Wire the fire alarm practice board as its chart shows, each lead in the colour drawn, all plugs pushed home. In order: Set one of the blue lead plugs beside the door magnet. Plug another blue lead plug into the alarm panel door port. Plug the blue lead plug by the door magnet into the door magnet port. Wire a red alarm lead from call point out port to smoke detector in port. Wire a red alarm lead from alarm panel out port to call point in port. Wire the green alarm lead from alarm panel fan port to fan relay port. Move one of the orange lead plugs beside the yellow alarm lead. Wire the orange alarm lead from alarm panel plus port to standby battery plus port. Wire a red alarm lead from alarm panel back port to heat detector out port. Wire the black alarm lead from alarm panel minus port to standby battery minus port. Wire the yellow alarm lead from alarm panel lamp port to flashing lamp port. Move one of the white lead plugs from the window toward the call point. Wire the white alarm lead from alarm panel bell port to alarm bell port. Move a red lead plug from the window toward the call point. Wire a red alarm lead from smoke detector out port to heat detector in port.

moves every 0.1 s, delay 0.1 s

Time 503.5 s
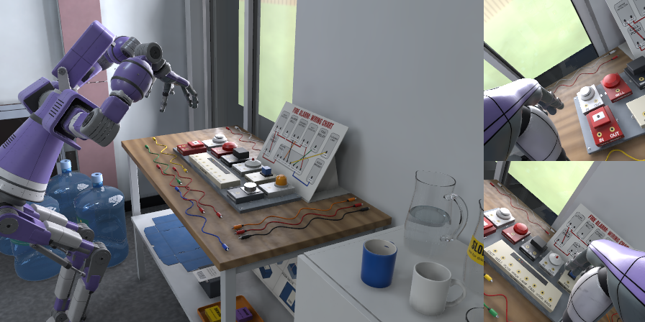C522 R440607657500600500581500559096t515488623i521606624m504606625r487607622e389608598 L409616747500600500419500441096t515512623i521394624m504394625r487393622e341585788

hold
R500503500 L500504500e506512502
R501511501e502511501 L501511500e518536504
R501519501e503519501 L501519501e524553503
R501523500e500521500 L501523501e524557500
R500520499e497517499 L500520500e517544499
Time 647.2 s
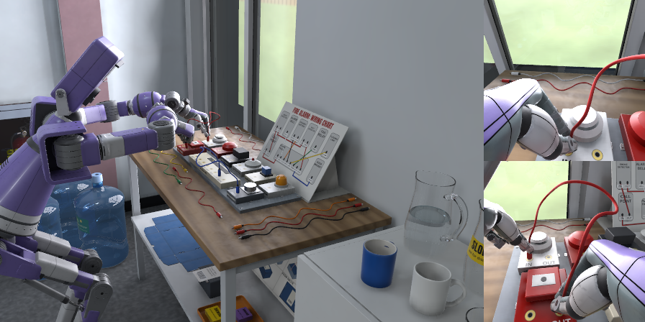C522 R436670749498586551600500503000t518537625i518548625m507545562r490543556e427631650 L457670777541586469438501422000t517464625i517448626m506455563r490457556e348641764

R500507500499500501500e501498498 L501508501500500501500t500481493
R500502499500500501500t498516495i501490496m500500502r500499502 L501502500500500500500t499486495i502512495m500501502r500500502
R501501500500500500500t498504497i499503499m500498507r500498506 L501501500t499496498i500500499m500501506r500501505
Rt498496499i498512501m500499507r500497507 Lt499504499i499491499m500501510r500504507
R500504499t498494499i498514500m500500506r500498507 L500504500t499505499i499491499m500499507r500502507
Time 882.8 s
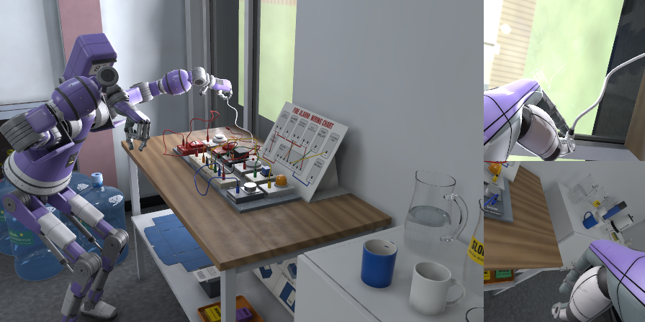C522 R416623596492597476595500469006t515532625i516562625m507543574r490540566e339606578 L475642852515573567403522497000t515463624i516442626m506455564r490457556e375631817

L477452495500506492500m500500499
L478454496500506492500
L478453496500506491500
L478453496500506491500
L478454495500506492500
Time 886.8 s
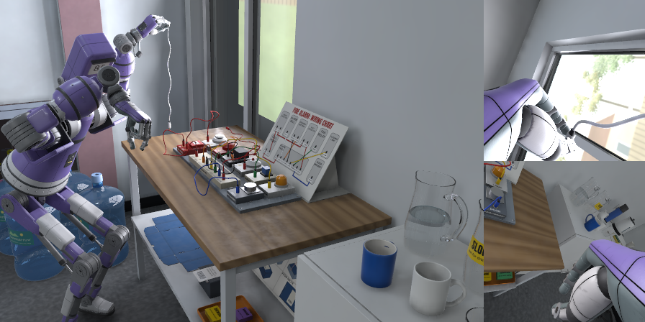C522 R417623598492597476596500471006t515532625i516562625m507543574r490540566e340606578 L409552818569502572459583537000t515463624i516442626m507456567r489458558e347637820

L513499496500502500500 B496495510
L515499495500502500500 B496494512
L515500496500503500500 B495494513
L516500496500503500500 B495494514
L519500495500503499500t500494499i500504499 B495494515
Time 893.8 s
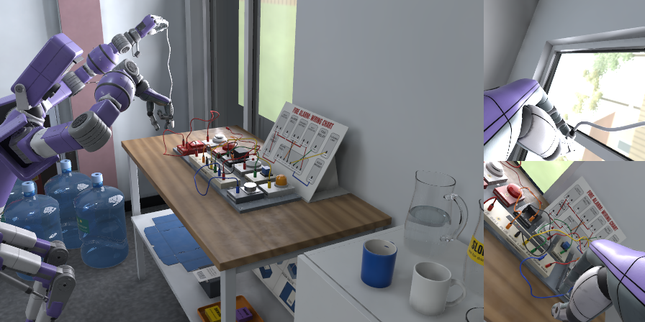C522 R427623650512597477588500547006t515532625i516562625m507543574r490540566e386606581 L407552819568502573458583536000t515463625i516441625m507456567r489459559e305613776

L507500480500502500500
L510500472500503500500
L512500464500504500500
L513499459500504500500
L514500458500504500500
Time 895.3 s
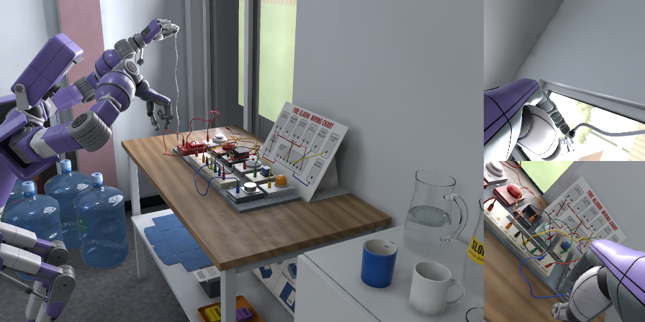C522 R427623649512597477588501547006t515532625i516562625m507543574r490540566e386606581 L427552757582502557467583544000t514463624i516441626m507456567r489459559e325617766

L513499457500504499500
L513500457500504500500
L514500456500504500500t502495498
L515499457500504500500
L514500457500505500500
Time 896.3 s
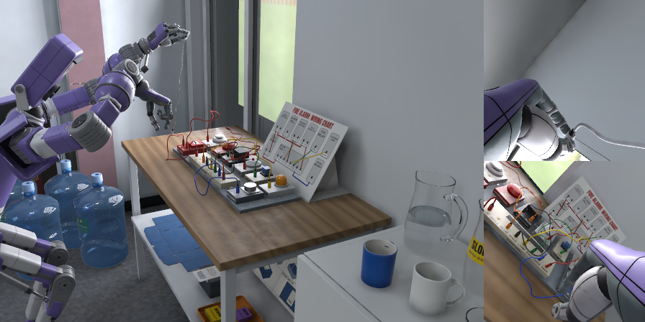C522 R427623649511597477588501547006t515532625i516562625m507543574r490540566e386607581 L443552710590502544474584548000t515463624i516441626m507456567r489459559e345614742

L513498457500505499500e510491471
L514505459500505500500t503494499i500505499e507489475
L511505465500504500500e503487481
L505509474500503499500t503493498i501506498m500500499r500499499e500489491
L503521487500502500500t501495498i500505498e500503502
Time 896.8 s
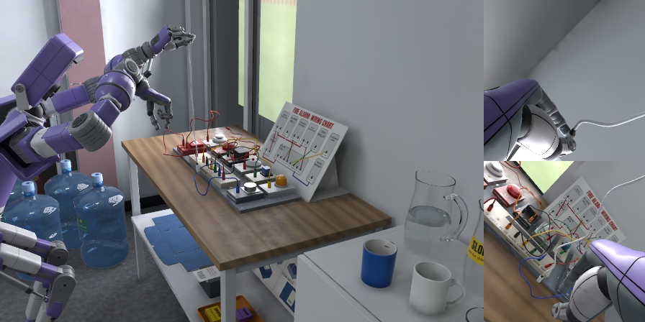C522 R427622650512597477588500547006t515532625i516562625m507543574r490540566e386606581 L450553689593502537478584550000t516463624i516441626m507456567r489459559e349608728

L499530501t501494498e501518513
L495535512m500500501r500500501
L491538518
L488538522t501493498i501506498m499500500r501500500
L484536525t501492498i501507498m500500498r500500499
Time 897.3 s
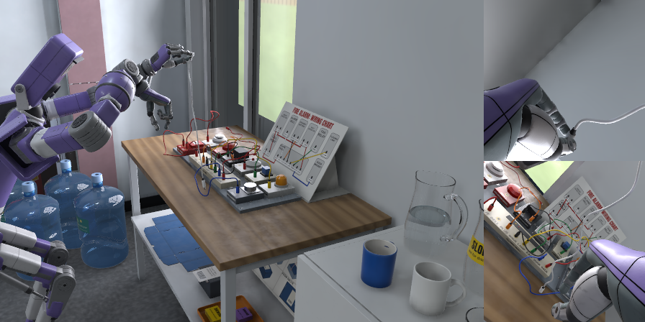C522 R427623650512597477588500547006t515532625i516562625m507543574r490540566e386606581 L447570692593502535479584551000t516463624i516441625m507456567r490458559e349618736

L481533529t500490497i501508497m500500497r500500498
L478529532t501489496i502509497r500499498e477523537
L475527535t501489496i502510497r500499498e473520537
L473527537m500499499e469522536
L473526537i501511496r500500499e467522533
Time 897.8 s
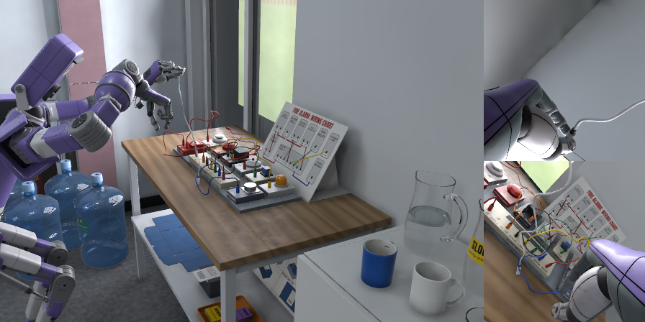C522 R427623649512597478588500547006t515532625i516562625m507543574r490540566e386606581 L435587709594502535479584551000t516462624i516441626m507456564r490457557e339632754

L473526537e464522531
L474526536e463521527
L474526536500500501500e461518525
L475527536500499503500e459515523
L476528536499497505500e460510520
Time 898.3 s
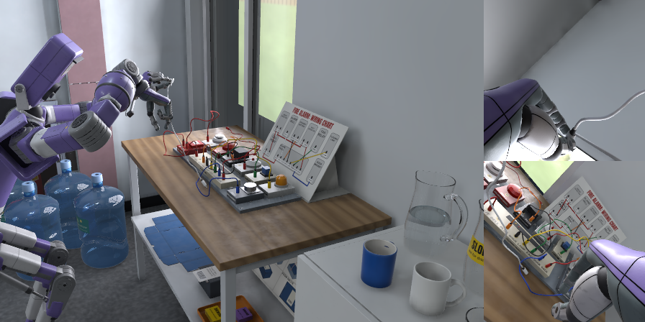C522 R427623649512597477588500547006t515532625i516562625m507543574r490540566e386606581 L421601728593503535478583551000t516462624i516442625m507455563r490457556e320644770

L479527531498496506500e464505516
L487518520t501491497i501508497m500500499
L495507508t501490497i502510497
L500501501500499501500t501491497i502509497
Lt500494499i500505499
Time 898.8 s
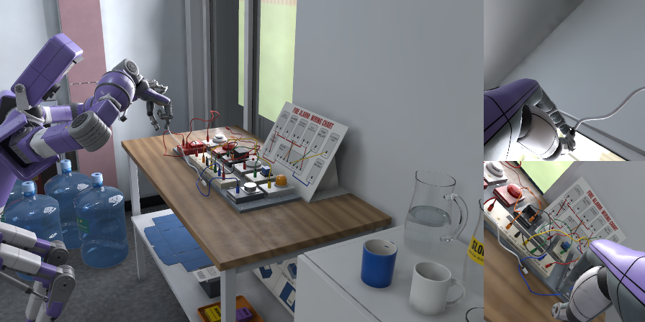C522 R427623650512597477588500547006t515532625i516562625m507543574r490540566e386606581 L414611739592509539471583548000t516462624i516442625m507455562r490457556e305647776

Lt500495499i500504499m500501502r500501501
Lm500501503r500501502
Lm500501503r500501503
Lm500500502
hold
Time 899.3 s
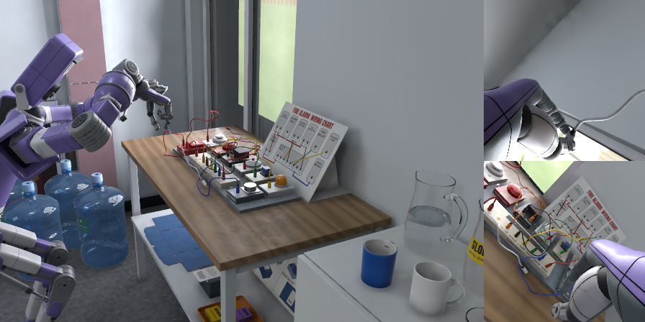C522 R427623650512597477588500547006t515532625i516562625m507543574r490540566e386606581 L414611739591510540470583548000t515463624i516441626m507456565r490458558e305646776

L497505505500499502500
L489517517498497506500
L483528527497494510500
L480532531497493512500
L480533531498493513500t501494498i501506498
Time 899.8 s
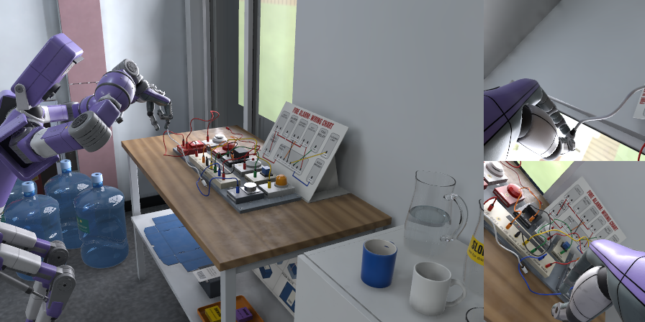C522 R427623650512597477588500547006t515532625i516562625m507543574r490540566e386606581 L409619747587520544459580544000t515463624i516441626m507456566r490458559e298646779

L481533532497493513500t501495498e468491507
L481533531497493512500t501494498i501507498e471491505
L481533531497493512500t500492498m500500499r500500499e471492504
L481534532497493513500t500495499i501504499
L481533532497493513500t500494498i501506498
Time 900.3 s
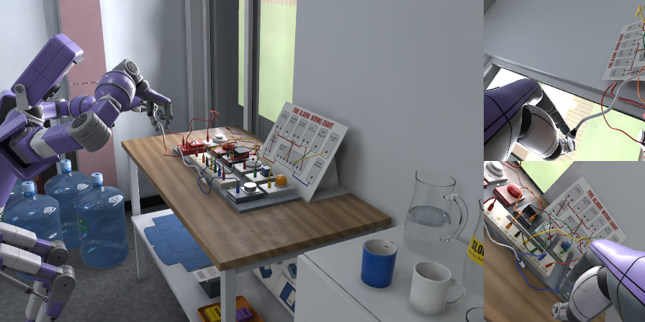C522 R427623649512597477588500547006t515532625i516562625m507543574r490540566e386606581 L398638764574541553437570533000t516462624i516441626m507456565r490458559e281643782

L481534531497493513500t500495498i500505498m500500501
L481534532497492513500r500500501
L482532531498492512500
L484530528498492512500i501505499
L487527524497492511500
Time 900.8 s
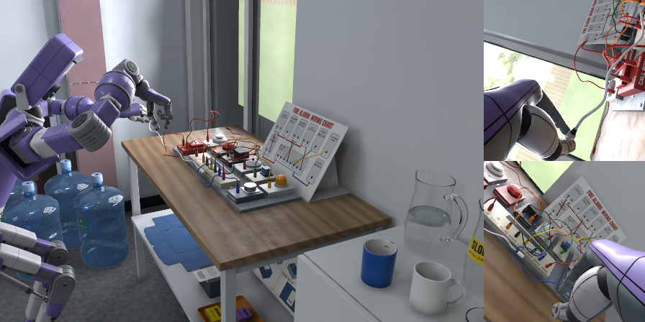C522 R427623649512597477588500547006t515532625i516562625m507543574r490540566e386606581 L387656781555559560419555520000t516462624i516441625m507456566r490458559e270640782

L491521518497492510500i501507498
L494517513498491510500t500496499i501506498
L498513506499491509500
L500511503499491508500i501505499
L500509503499491507500i500504499e517500501
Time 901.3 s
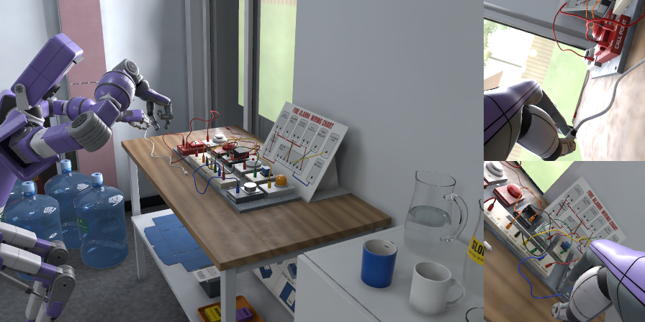C522 R427623650512597477588500547006t515532625i516562625m507543574r490540566e386606581 L383667789534569564408540505000t515463624i516442625m507456566r490458559e271641782

L500508503499491507500
L501509503499491507500
L501510502498491508500
L501510503499490508500
L501509503499490508500
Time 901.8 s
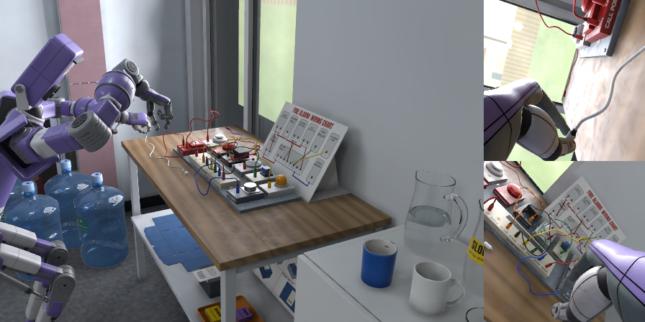C522 R427623650512597477588500547006t515532625i516562625m507543574r490540566e386606581 L382672790513574566405527488000t515463624i516441626m507456566r490458559e281642782

L501509503499491508500
L501509503499491507500
L500510504499491507500
L500510503498491508500
L501509503499491508500
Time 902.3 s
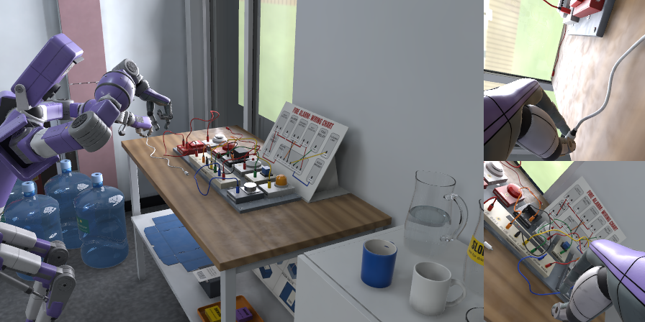C522 R427623650512597477588500547006t515532625i516562625m507543574r490540566e386606581 L381677792491576565405513471000t515463624i516441626m507456566r490458559e291643781

L501510503499491507500
L501511504499491506500
L501511503499493505500
L500511502500495504500
L500509501500497503500
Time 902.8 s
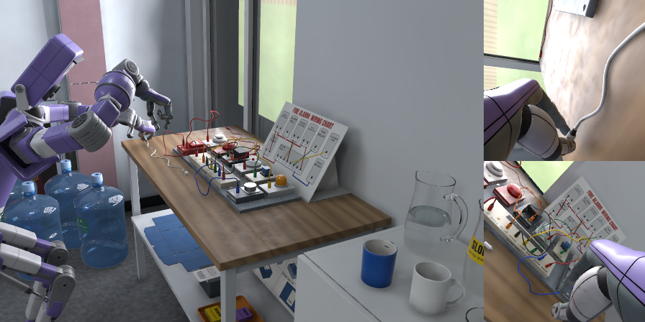C522 R427623650512597477588500547006t515532625i516562625m507543574r490540566e386606581 L381682794474575561409502458000t515463624i516441626m507456566r490458559e300645778

L500507501
L500505500
hold
hold
Lt501496499
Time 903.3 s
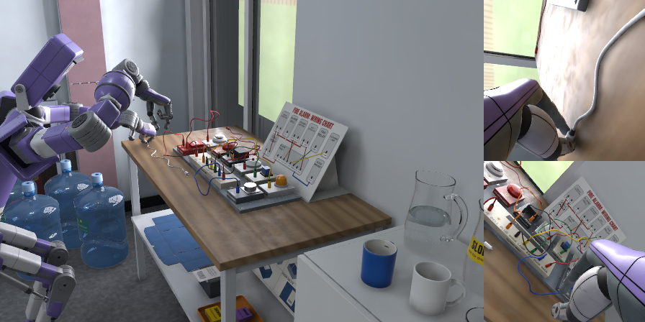C522 R427623650512597477588500547006t515532625i516562625m507543574r490540566e386606581 L381686794470574560411500455000t515463624i516441626m507456566r490458559e302647778

Lt500498500i500502500
Lt500501500i500499500
Lt500501500i500499500
Lt501502500i500498500
Lt501503500i500498500
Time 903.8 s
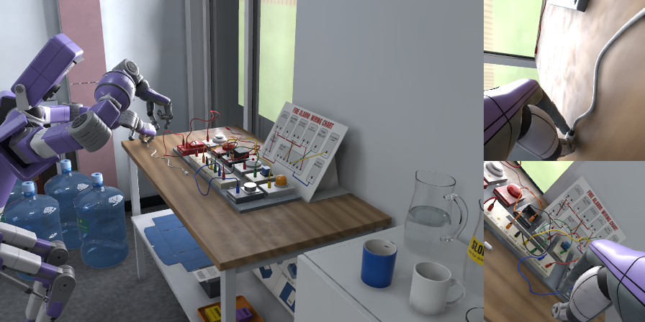C522 R427623649512597477588500547006t515532625i516562625m507543574r490540566e386606581 L381686794470574560410500455001t514464624i516440626m507456566r490458559e302647778

Lt500503500i499497500
Lt500503500i500499500m500500502r500501502
Lm500499503r500501504
Lm499499503r500501505
Lm499500502r500501504
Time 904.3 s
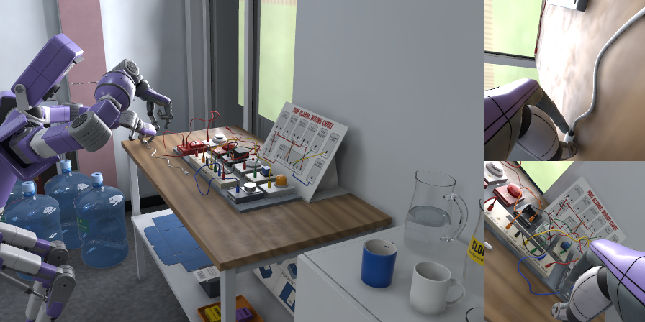C522 R427623649512597477588500547006t515532625i516562625m507543574r490540566e386606581 L381686794470574560410500455007t515468624i516437626m507455569r490459562e302647778

L500498500m500500502e500495501
L500495500m500500502
R500501501 L500489500m500500502r500500501
R501503503499500500500 L500484500m500500502
R503510511497500498500 L500483500
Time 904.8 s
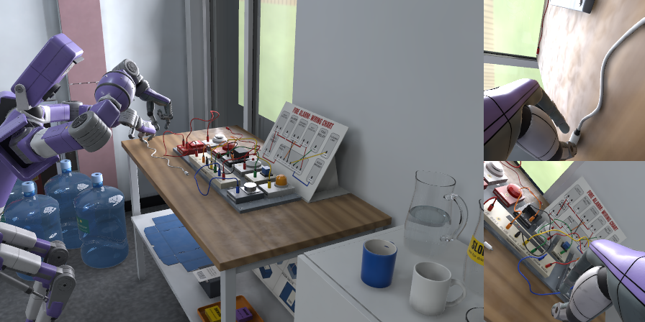C522 R427623650512597477588500547006t515532625i516562625m507543574r490540566e386606581 L381682794470574560410500455006t515468624i516438626m506455572r490460566e302645778

R505518521494500496500 L500486500501499501500m500501501
R507526532491500495500 L500492500502499501500m500501501
R509533540489500494500 L501496500502499501500
R509537543488500493500e516500546 L501499500502498502500m500501501
R509538544488500493500e513500550 L501499500503498502500
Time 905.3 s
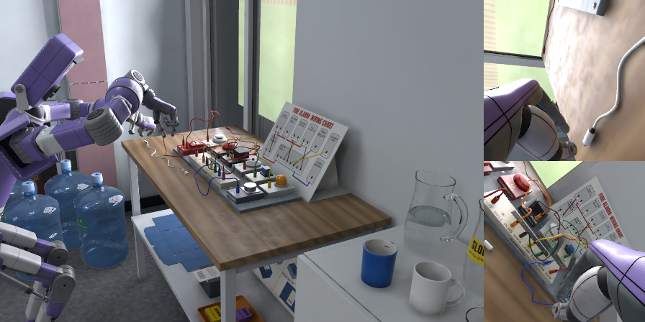C522 R431636664519591463588501547006t515532625i516562625m507543574r490540566e392606594 L381677794468572561411500454006t515468624i516438626m506456574r490460566e303643778

R510537543488499493500 L500499500503499501500
R510539544487499492500 L500499500502499501500
R509536541486500492500 L501499500503498502500
R508535539485500491500 L501499499503498502500
R508532535484499491500 L501499500504498502500
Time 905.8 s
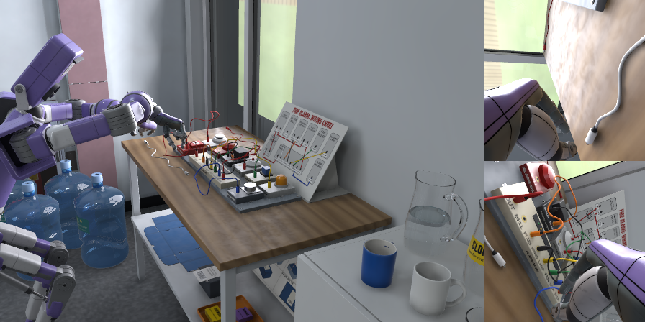C522 R436653684529578444588501547006t515532625i516562625m507543574r490540566e398610625 L381677794465569564412500452006t515468624i516438626m506457574r490460566e306643777

R507532533484499491500 L501499500504497502500
R506533527486499491500e488518548 L501501499505497503500
R504535520488499492500 L501503500506496504500
R502533512491499495500 L501505499508495505500
R501528504495500497500 L502506499509495505500
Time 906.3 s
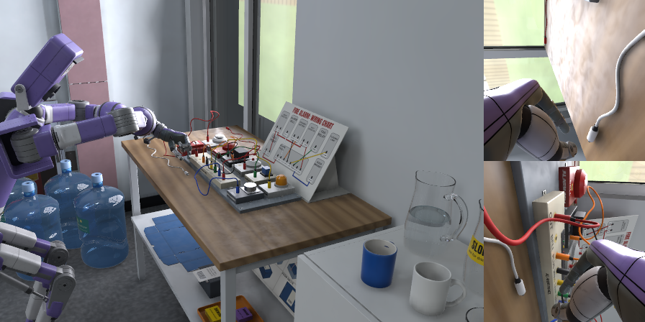C522 R439672700540553425588500547006t515532625i516562625m507543574r490540566e393620652 L381677794457560567416500446006t515468624i516438626m506457574r490460566e311643775

R501519500 L502506499507496505500
R501509500 L501504500505497503500
hold
R500501500 L500501500501500501500
hold
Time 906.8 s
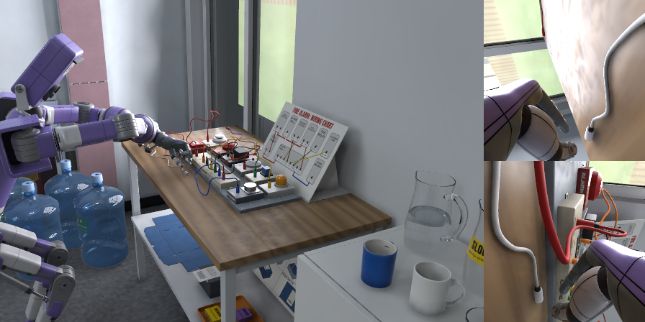C522 R440679700541550424588500547006t515532625i516562625m507543574r490540566e391626656 L381679794449550570419500441006t515468624i516438626m506457574r490460566e316645772

hold
R500502500 L500502500500501500500
R500504500 L500505499500503500500
R499508500500499500500 L499508500500505500500
R499510500 L499509500500506500500
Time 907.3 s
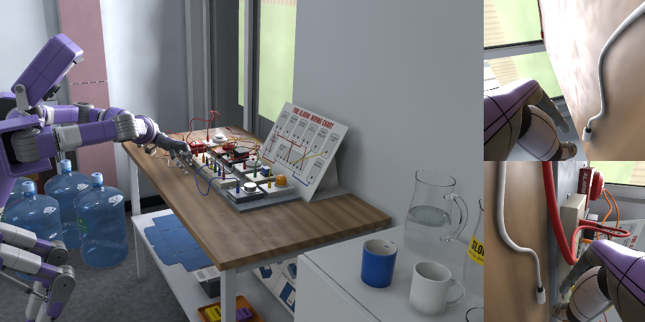C522 R440680700541550424588500547006t515532625i516562625m507543574r490540566e391627656 L381680794451550572417500444006t515468624i516438626m506457574r490460566e316646772

R500511500 L499510499500507500500
R500510500 L498511499499506500500e491500504
R499510500 L499511499499504500500
R500508500500499500500 L500508500500503499500
R500507500 L500507500
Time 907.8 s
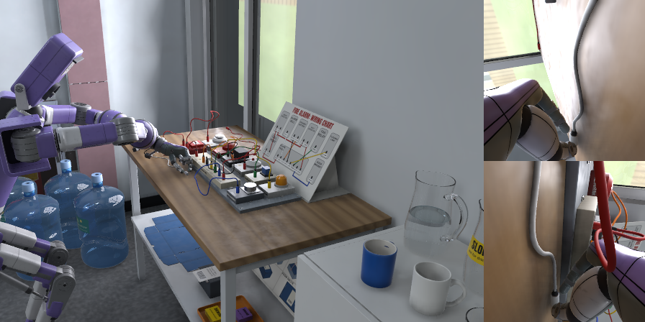C522 R439685700542550424588500548006t515532625i516562625m507543574r490540566e391630656 L381685794459550576412500452006t515468624i516438626m506457574r490460566e312646774

R500505500 L500504501
L500503500
hold
Li500500499
Lt500501500
Rt501503500i500498501 Lt500497500i500504500
Rt500506500i500496500 Lt500495500
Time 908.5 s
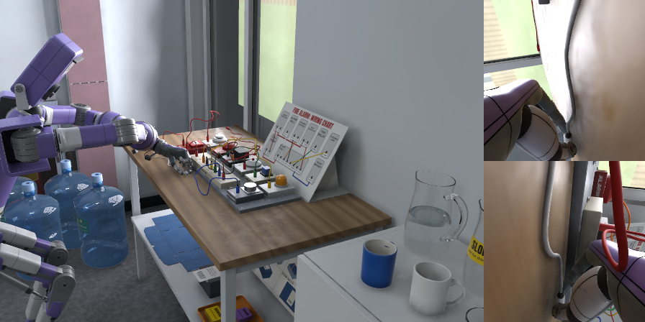C522 R439687700542550424587500549006t515532625i515562625m507543574r490540566e391631656 L381687794460550577412501453006t514468624i515438625m506457574r490460566e311648774

Ri500495500 Li501505500
Rt500506500i501493500 Lt501495500i501507499
Rt501501499i501496499 Lt501500500i501508499
Rt501505498i501494497 Lt501496499i501506498
Rt502510497i502490496m500500497r500500497 Lt501492497i502510496m500500498r500499498
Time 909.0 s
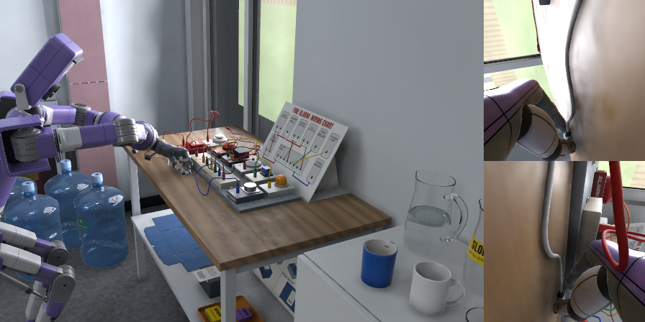C522 R440687701543550425587500549001t514536625i515560626m507543574r490540566e391631657 L381687794460550577412501453001t515465625i515441627m506457574r490460566e311648774

Rt501513496i502487496 Lt501487495i502513495m500500497r500500497
Rm500500497r500500497 Lt501488496i502512496m500500497r500500497
Rm500500497r500500497 Lm500500497r500500497
Rt502511496m500500497 Lm500500497r500500497
Rm500500497r500500497 Lm500500497r500500497
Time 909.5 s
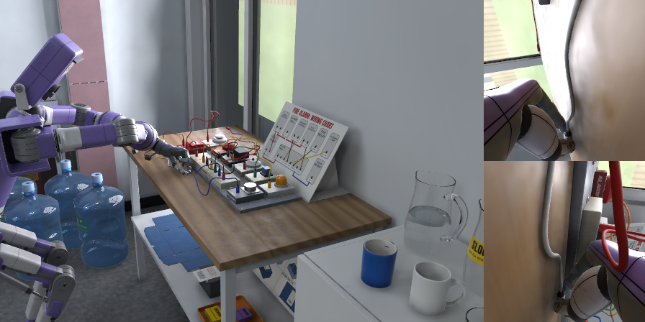C522 R440687700543550424587500549000t514537624i516559626m507544570r490540561e391631656 L381687794460550577412501453000t515463624i516441626m506456570r490460562e311648774

hold
R499501500t502512496i502486495m500500497r500501497 L499501500t502488496i503514495m500500497r500499497
R495500498t502513495i503485494m500500497 L497500499t502487496i503515495m500500497
R490497495m500500497 L495498497m500500497r500499498
R483494491t502514495m500501498r500501499 L490495495m500500497r500499498
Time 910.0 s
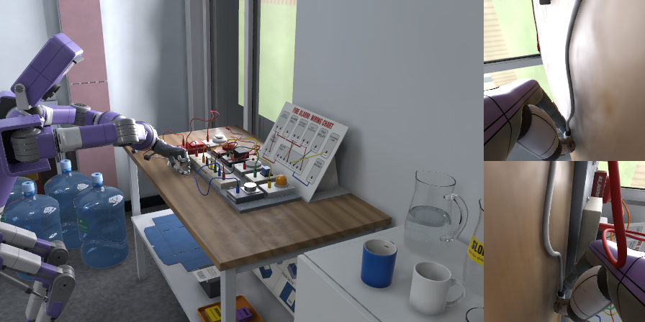C522 R438687700543550425587500549000t515537624i516558626m507544565r490541557e391631656 L381686794460550577412501453000t515463624i517441626m507456566r490459557e311647774

R476490487t502510497i501491497m500501498e505487490 L486490493t501488496i501513495m500499498r500499499
R470484485t501509498i500492498r500501499e505483488 L483484492t501492497i500508497m500499498r500499499
R468479484t502510497i501490497r499501499e505483486 L483479491t501494498i500506498m500499500r500499500
R470474485502502500500t502512496i502488496e504483487 L484474493498499498500t501493498i501507498m500500501r500500501
R476470488504503500500t501513496i502487495e501477491 L487471494496499497500t501491497i501509497
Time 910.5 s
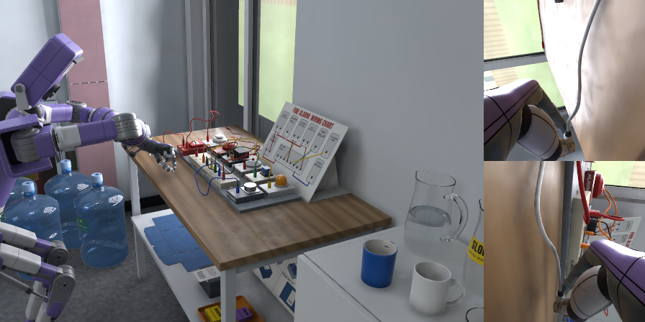C522 R424679693543551425587499549000t515537624i516559626m507545563r490543556e394624650 L373679789460551576411501454000t515464624i516441626m507455563r490457556e306645776

R484468492508505500500t501514495i502485494e498468492 L492469496494498495500t502490497i502511497m500500499e495494502
R490468496512507500500e495464492 L496468498491497493500t502488496i502512496r500499499e493485504
R496468499515508500500e493462491 L500469500488497491500t502487496i502513496
R499469500517509501500t501510497i501491497e492464490 L501468501487497489500t501485495i502514495
R501469501518509501500t501506498i501494498e493470487 L502469501487496489500t501490497i502510497
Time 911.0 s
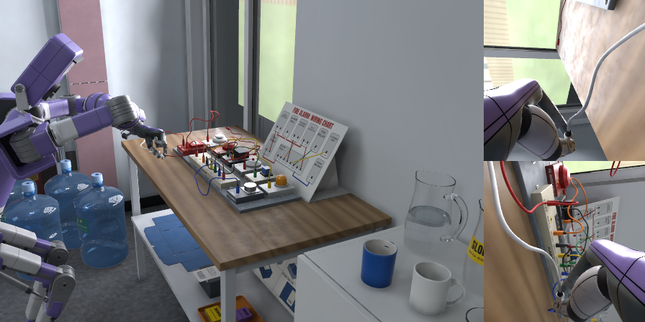C522 R417664690537563432591491541000t515537624i516558625m507545563r489543556e393608644 L370664788464565567413504450000t515463624i516442626m507455563r490457556e301638779

R501468502518509500500m500500501r501500501e496479485 L502469502486496489500t501494498i501507498
R501469501518509500500e498486485 L502470502486496489500m500500501r500501501
R501469501518509500500m500500502r500500502 L502469502487496489500m500500502
R501469500518509500500 L502469501487497489500r500501502
R501471500518509500500 L502470501487497489500
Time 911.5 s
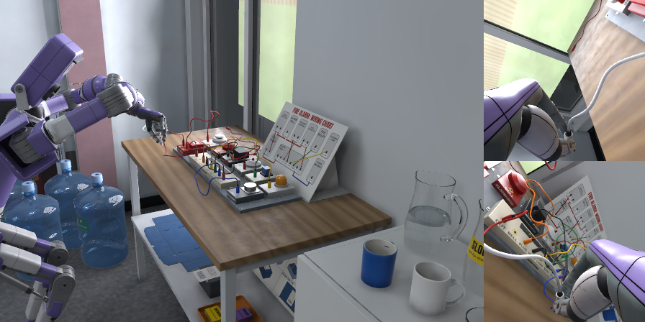C522 R417649691527583451596481520000t515537624i516559625m507545564r490543557e391597636 L371649788476585546418508443000t515464624i516441626m507455564r490457557e298632780

R501470501518509500500 L502470502487496489500
R500471501517509500500 L502471502487497489500
R500472503517509500500e497491489 L504472502487497489500
R500474506518508500500e496491493 L508474501486496489500
R500480515518508500500 L518480499487497489500
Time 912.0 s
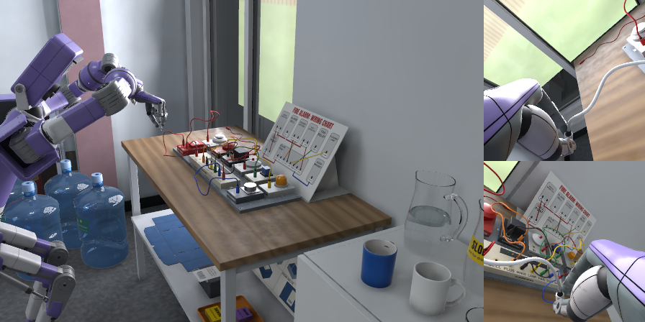C522 R417632694520596480598479495000t515537624i516559625m507545565r490543558e390593629 L374632787494598520424509435000t515464624i516441626m507455564r490458558e298628781

R500485525518509500500 L529486498487497488500e516495495
R499492534517509500500t500508498i501493498r500499500 L539492497487496489500e523495492
R498495541518508499500t500509497i501491497m500500499r500500499 L546495496487496489500
R498498543518508499500t501510497i502490497 L550498495487497488500t501491498i502509497r500500499
R498498544518508500500t501512496i502488496r500501499 L551498495487497488500t501490497i502511496m500500499r500499499
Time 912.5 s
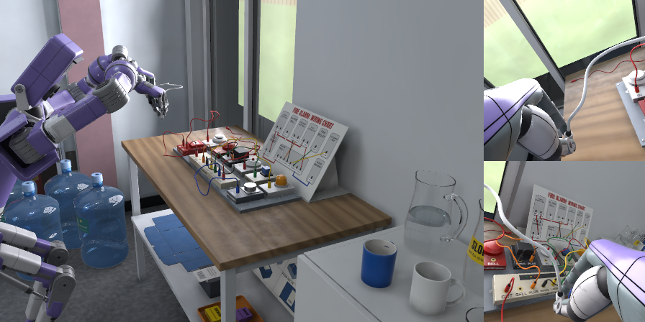C522 R417626711519598509595484474000t515537624i516559625m507545564r490543557e388593637 L393626785514599495430506429000t515464624i516441626m507455564r490458558e308626777

R498498544518509500500t501513496i502487496m500500499r500500499e492506530 L551499495487496488500t501488496i502512496r500499498
R498498544518509500500t502514495i502486495r500500499e489504531 L550498495488496488500t501487495i502513495
R498498541517508499500 L546499495488497489500t501485495i502514495m500500499
R499499536515506499500 L540499496490497490500
R499499526511505499500 L530499497493497493500
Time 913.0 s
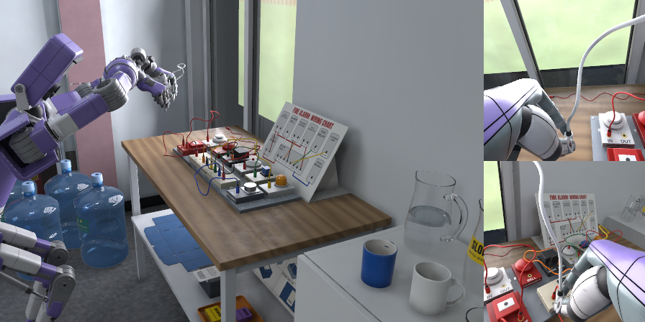C522 R416625735523590536589495456000t515538624i516559626m507545563r490543556e384596653 L420625781533590473435501424000t515463624i516442626m507455563r490457556e324625768

R499499517508503500500 L521500497496498495500t502486495
R499499508 L510500499498499497500
Rt501511496i502488495 Lt501490497i501510497
Rt501507498i502492497 Lt501494498i501507498
Rt501506498i501494498 L500500500m500500501r500500501
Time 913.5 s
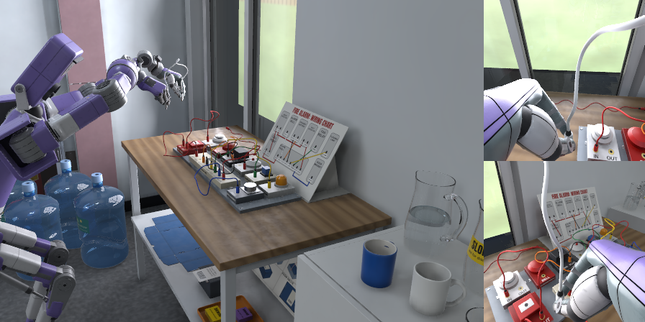C522 R415625741524587543588500452000t515537624i516558625m507545563r490543556e381598659 L427624780539586469437501422000t515463624i516441626m507455563r490457556e330623763

Rm499500501r500500501 Lr500501501
Lm500500502r500501502
hold
hold
B503501495
B510502482
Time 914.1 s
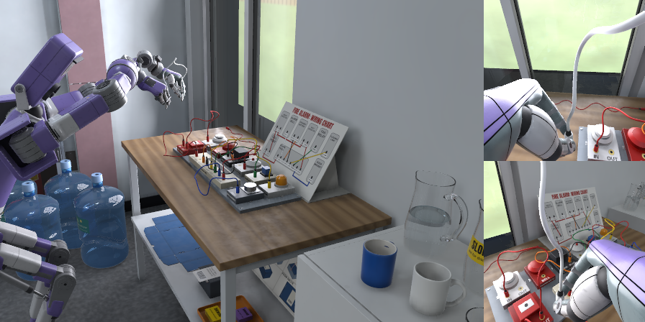C522 R415624741524587543588499452000t515537624i516559625m506545564r490543557e381598659 L427624780540586469437501422000t515464624i516441626m507455565r490458558e330623763

B519503463
R503502501500501500500 B528504448
R503502500 B532505441
B532505441
B528504449
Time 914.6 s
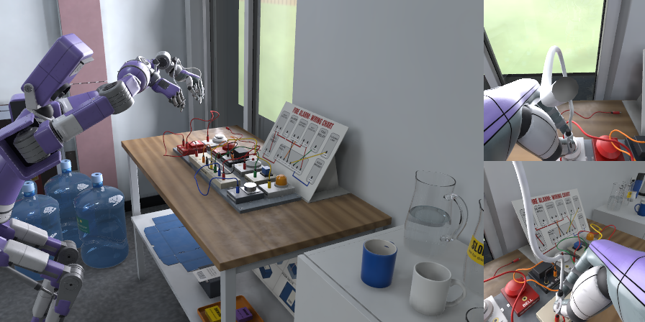C522 R436625727531587539580499439000t515537624i516559625m506545564r490543557e390598651 L453624764535586464427501432000t515464624i516441626m507455565r490458558e355624761

B520503462
B510502481
hold
hold
hold
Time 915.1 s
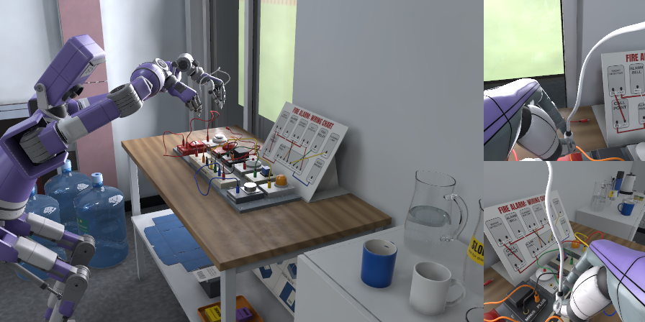C522 R452625714535587536572499431000t515537624i516559625m506545564r490543557e397598643 L473625749530587460419501441000t515464624i516441626m507455565r490458558e374623757

hold
hold
hold
hold
hold
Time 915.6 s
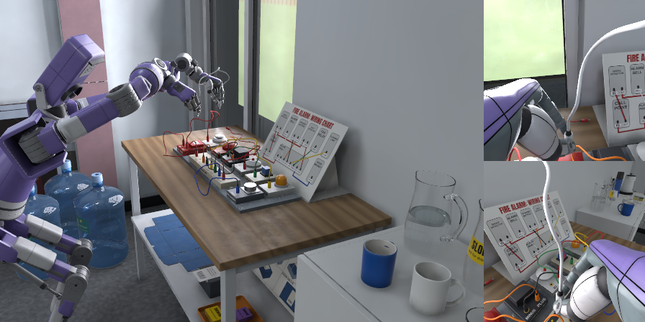C522 R451625714535587536572499431000t515537624i516559625m506545564r490543557e397598643 L472624749530586460420501441000t515464624i516441626m507455565r490458558e374624757

hold
hold
hold
R500509500t500507498i501492498m500500501r500499501 L500509500t500493498i501508497
R500519500t500508498 L500519500t500492498i501509497m500500499r500500499
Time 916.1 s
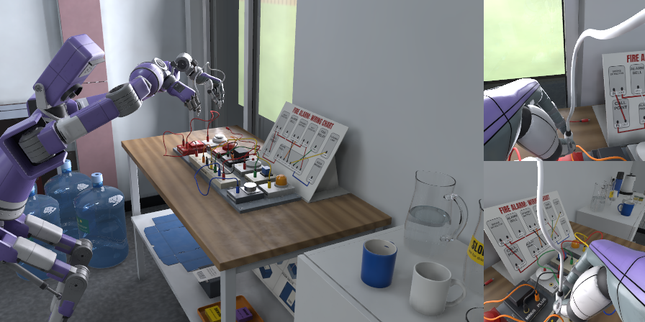C522 R451625714535587536572499431000t515537624i516559625m506545564r490543557e397598643 L472624749530586460419501441000t515464624i516441626m507455565r490458558e374623757

R500533501i501491498m500500499r500500499 L500533501
R499543501i501491497 L499543501t501491497r500499499
R499551501t501508497e509522494 L499551501m500500499r500499499
R500551501e507520497 L499551501
R499547500t502510497 L499548501
